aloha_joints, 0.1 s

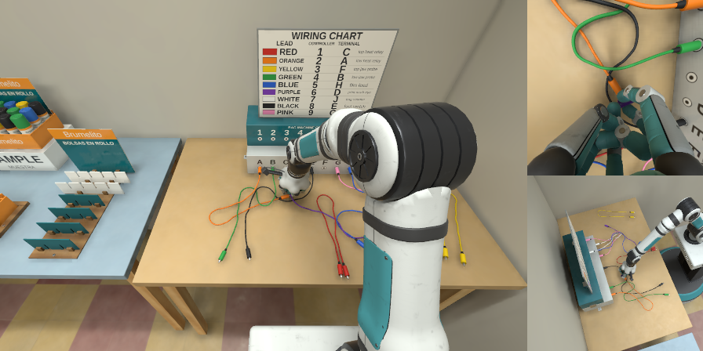R joints -9 24 111 -1 32 75, 605 89 883, 23 3 -97, 42 -91 7, 20, tips 0 24 108, 19 -7 145, 12 16 146, 5 -10 126, 23 9 79. Torso joints 608. Base. Head 0 45. Camera 23 187 1557, 71 0 -71, 0 -100 0
[-0.164, 0.411, 1.934, -0.015, 0.563, 1.308, 0.13, 0.000, 0.024, 0.108, 0.019, -0.007, 0.145, 0.012, 0.016, 0.146, 0.005, -0.010, 0.126, 0.023, 0.009, 0.079, 0.608, 0.000, 0.000, 0.000, 0.001, 0.785]

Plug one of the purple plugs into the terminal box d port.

[-0.144, 0.452, 1.882, -0.060, 0.568, 1.436, 0.16, 0.000, 0.028, 0.100, 0.016, -0.001, 0.143, 0.012, 0.008, 0.143, 0.011, -0.016, 0.114, 0.020, 0.007, 0.092, 0.608, 0.000, 0.000, 0.000, 0.001, 0.785]
